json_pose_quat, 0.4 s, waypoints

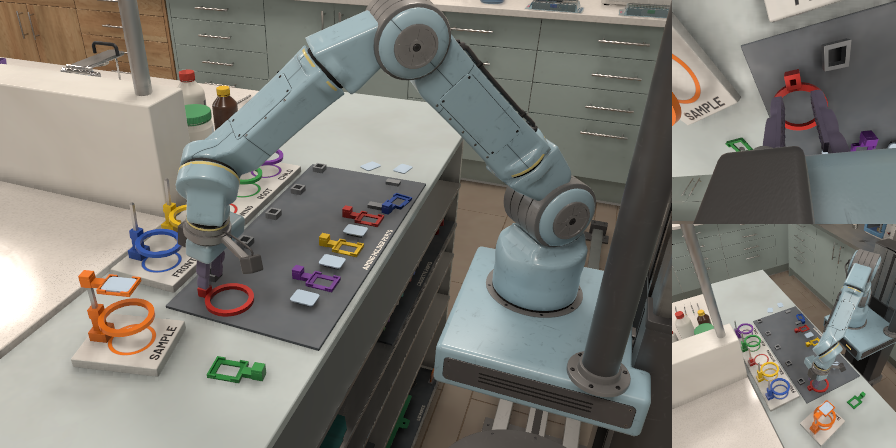R 533 318 950, 18 0 -98, -2 -100 -1, 27. Camera 20 972 1529, 34 -79 -51, -92 -39 -2
{"arm": {"position": [0.533, 0.318, 0.950], "rotation": [0.003, -0.996, 0.008, -0.090], "gripper": 0.027}}

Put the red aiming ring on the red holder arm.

{"arm": {"position": [0.531, 0.318, 0.948], "rotation": [0.003, -0.996, 0.008, -0.089]}}
